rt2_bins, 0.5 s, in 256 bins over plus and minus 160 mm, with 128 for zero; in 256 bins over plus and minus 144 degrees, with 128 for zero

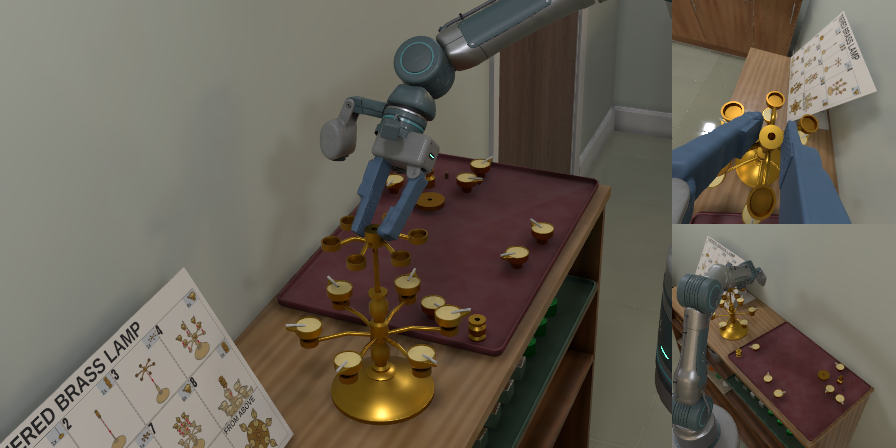R 650 244 1143, 35 62 -70, 88 -47 2, 27. Base. Camera 515 1593 1961, 11 -85 -51, -99 -9 -6

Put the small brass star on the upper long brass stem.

0 127 128 111 128 128 128 255 128 128 128
